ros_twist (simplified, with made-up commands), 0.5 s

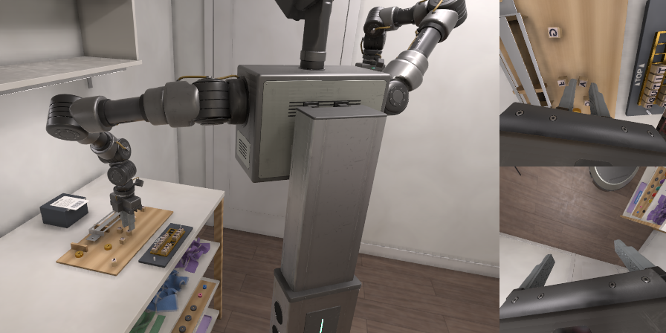R 419 -447 491, 0 0 -100, 0 100 0, 110. L 350 506 50, 0 0 -100, -76 -65 0, 24. Base. Camera -763 423 742, 87 -29 -39, -29 -95 4

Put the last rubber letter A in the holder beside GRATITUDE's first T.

right_twist: {linear: {x: 0.000, y: 0.000, z: 0.000}, angular: {x: 0.00, y: 0.00, z: 0.00}}
right_gripper: {position: 0.110}
left_twist: {linear: {x: 0.001, y: -0.002, z: -0.034}, angular: {x: 0.00, y: 0.00, z: 0.01}}
left_gripper: {position: 0.013}
cmd_vel: {linear: {x: 0.000, y: 0.000}, angular: {z: 0.000}}
